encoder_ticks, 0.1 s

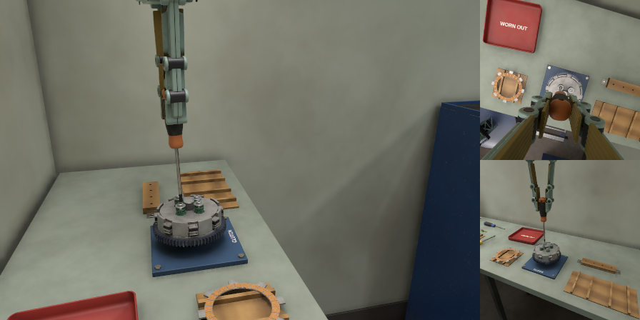R joints -1 32 98 0 50 -46, 801 12 277, 0 0 -100, 73 -68 0, 31. Torso joints 153. Base. Camera 429 524 395, 42 -85 -32, -90 -44 0
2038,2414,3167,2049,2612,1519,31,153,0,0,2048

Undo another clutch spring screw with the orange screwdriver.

2039,2415,3165,2050,2612,1752,21,153,0,0,2048
